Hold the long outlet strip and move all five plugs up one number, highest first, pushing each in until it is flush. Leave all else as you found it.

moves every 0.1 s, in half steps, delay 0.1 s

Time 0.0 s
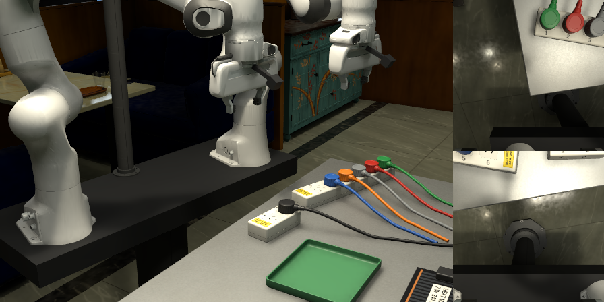C520 R509591580500600500429500430080e392509586 L585590629500600500429500430080e510510718

hold
Le508500506
Le522500518
Le529500525
Le532502525
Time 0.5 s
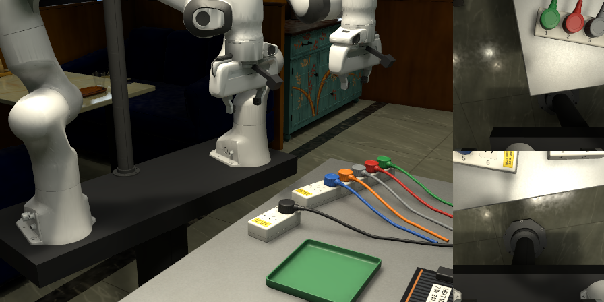C520 R509591580500600500429500430080e392509586 L585590629500600500429500430080e512510720

Le533504526
Le535504525
Le536506526
Le539508526
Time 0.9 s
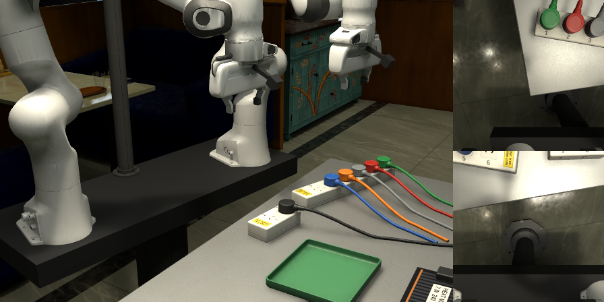C520 R508591580500600500429500430080e392509586 L585590629500600500429500430080e521511727

Le540510528
Le543512528
Le545514529
Le547518529
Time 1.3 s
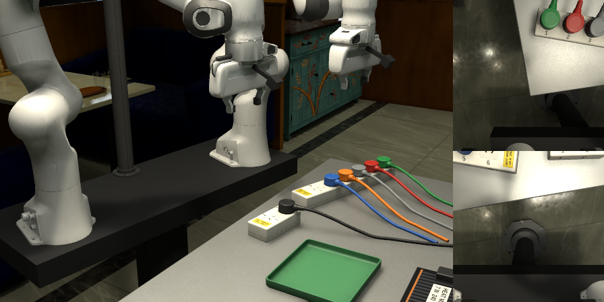C520 R509591580500600500429500430080e392509586 L585590629500600500429500430080e528512731

Le552522531
Le557526531
Le560530531
Le564536530
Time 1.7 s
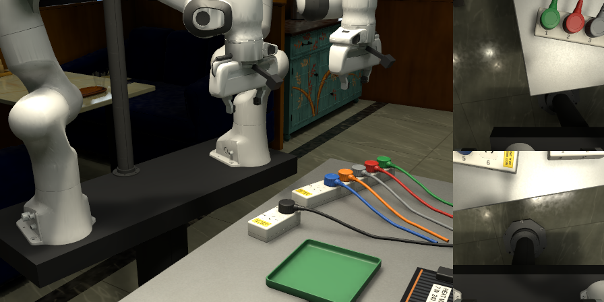C520 R509591580500600500429500430080e392509586 L585590629500600500429500430080e543519740

Le567542530
Le570548527
Le572554523
R501502499500496500468 L499500499500502500500e558548517
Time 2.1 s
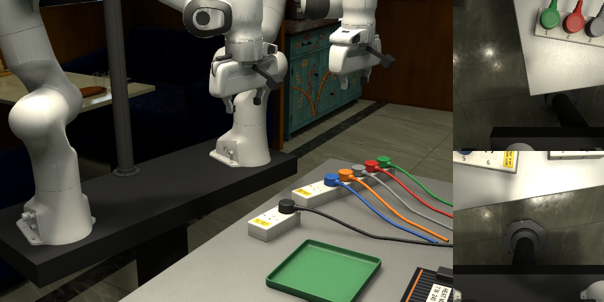C520 R509591580500600500429500430080e392509586 L585590629500600500429500430080e555526744

R506506497500490500500 L496504496497504500500e531528509
R514512495501482499500 L492510488494508497500e513512505
R526518495502468496500 L486518480492514494500
R537526492502456496500 L481526471488520490500
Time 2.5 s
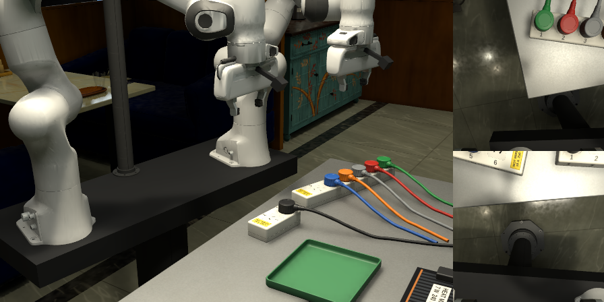C520 R511593579501600501438501422074e394509586 L584592627502600497426499433080e563533747

R545532493502446493500 L473530465485524487500
R554538490503438492500 L470536460483526483500e510506493
R560542490503430492500 L466540452484530477500e510498482
R567546489502424490500 L463544450485534470500e505488470
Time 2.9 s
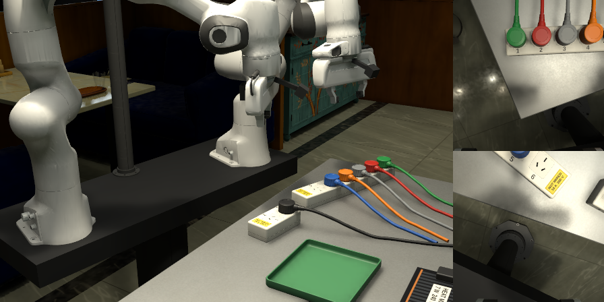C520 R522600577505600504478505403048e404510584 L578599619511598485415502448080e565534746

R568548490503422489500 L460546447487538466500e498478458
R570548489503420489500 L458546444488540467500e494472445
R571550488503418489500 L458548444489542469500e492468433
R571550490503420489500 L456550445491542473500e495472428
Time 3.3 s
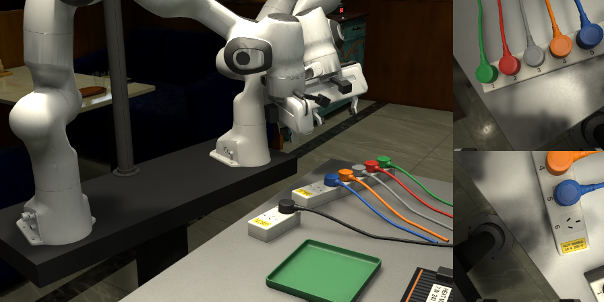C520 R539612575507599511547506412048e425517581 L568611605530591470405524477080e565528732

R568548490504422490500 L456550445489540483500e502484426
R565544490504428490500 L459546445486538497500e516500435
R560540490502434490500 L463542450481536512500e544528453
R552536494502442490500 L464540457477532525500e574562474
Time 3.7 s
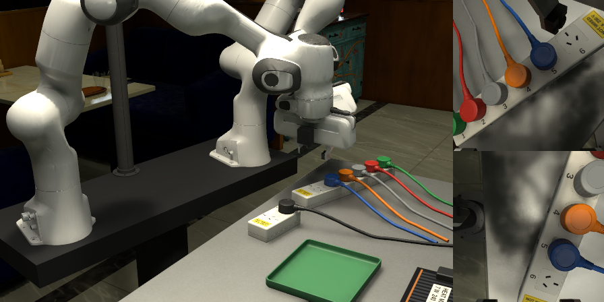C520 R552621573506598517585504447048e437525577 L560620594525586456404528500080e566526720

R544530494502450493500 L468538461476524536500e588586485
R534524495503462494500 L471534467476518539500e580590488
R523516495502476496500 L479526475481512532500
R511510497501486499500 L488518484488508522500
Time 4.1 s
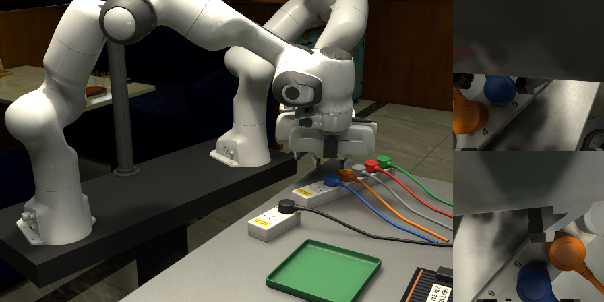C520 R561628572503598520598501482048e448535572 L553628586493579439401503515080e585545714

R504504502 L496508493494504511500
L501502499
hold
hold
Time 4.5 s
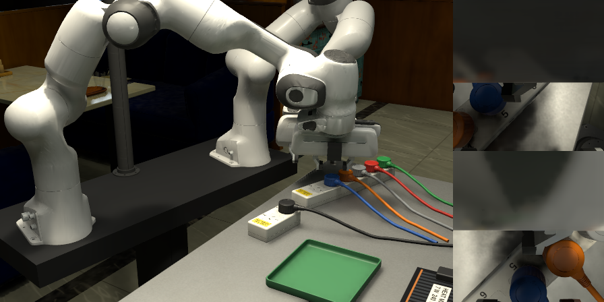C520 R561628572503598521599501484048e448536572 L552629585488577437401498516080e587549714

R500502500 L500506497
R500504500499502499500 L500514492
R500506500 L499524484
R499508501 L499528482
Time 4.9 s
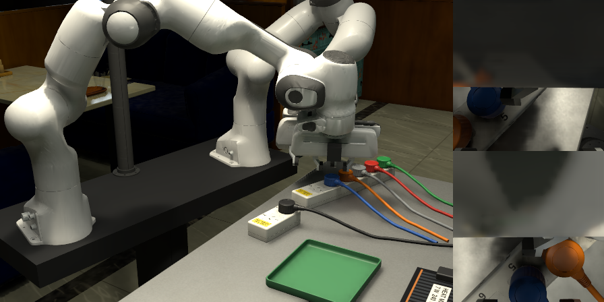C520 R561629572504598520599500483048e448535572 L552632583488577437401499516080e589551712

R500512500 L499524484
R500518500 L500514486
R500522500 L499508490499500499500
R500526500 L500506494
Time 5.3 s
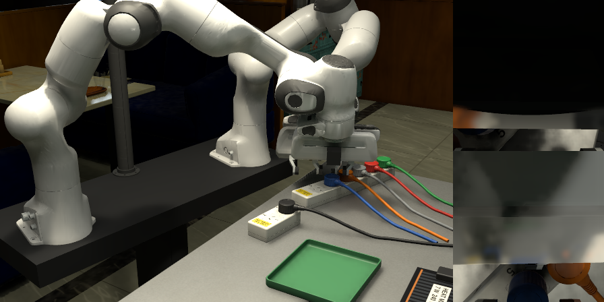C520 R561633572504598520599500483048e449537572 L552636580489576437401499516080e591555708

R499522501 L501504499
R500516500 L501506499500500503500
R500510500 L501508499501500504500
R500506500500500500460 L501510499501500504500
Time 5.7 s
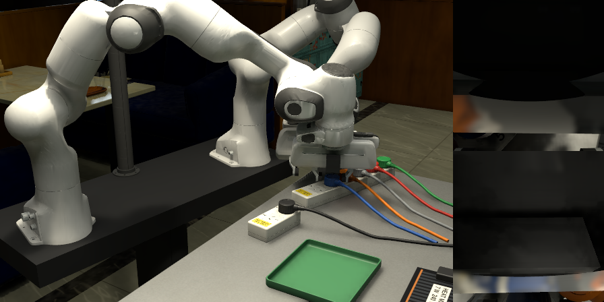C520 R561636572504598520599500483048e450538571 L552636580488576436401499516079e591556708

R500502500500500500460 L501514499501500504500
R501500499500500500460 L501514499503500506500
L501516499
hold
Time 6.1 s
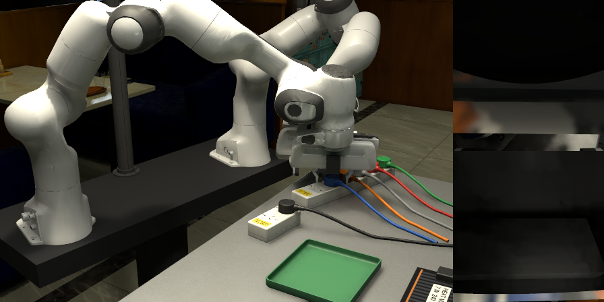C520 R561636572504598520599500483037e450538571 L552636580489576436401499516080e591555708

R500500500500500500463 L501516499501500507500
hold
hold
hold
hold
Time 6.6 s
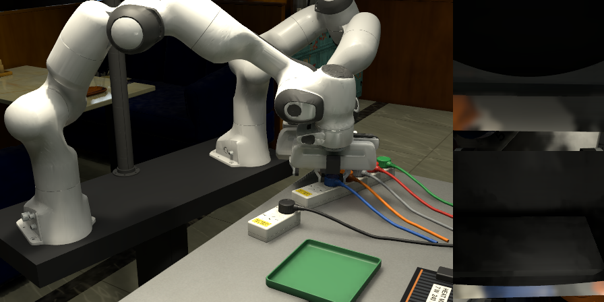C520 R561636572504598520599500483036e450538571 L552636580489576436401499516079e591556708

hold
R503494500 L501518499
R506488497 L501520499503500509500
R506482497 L501522499504500510500
R506478497
R506474497500500497500
R504472499
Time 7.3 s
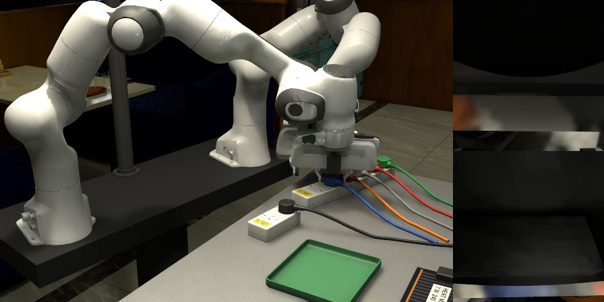C520 R561636572503598520599501483036e451538571 L552636580488576436401498516079e591556708

R501470501 L500524500
R499472501
R497480503
R494492500
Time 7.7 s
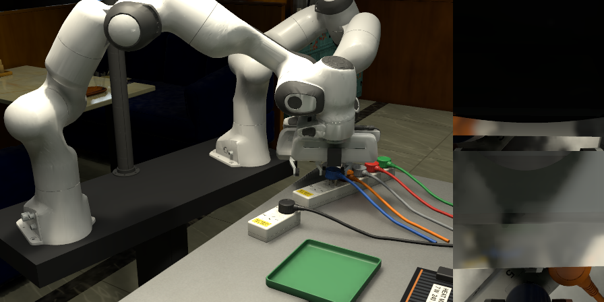C520 R562631572505598520599498483036e449536572 L552636580489576436401499516080e591556708

R497496497
hold
hold
hold
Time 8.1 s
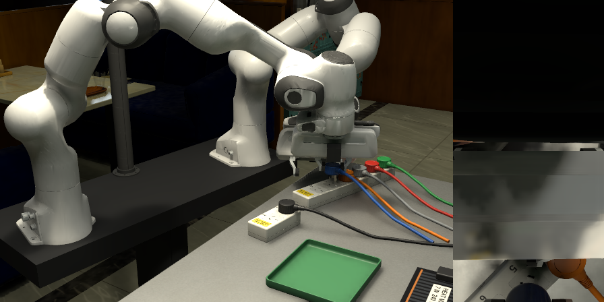C520 R561629572504598520599499483036e448536572 L552636580489576436401499516080e591556708

R500502500
hold
hold
R500502500
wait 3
R490498484 L500520500
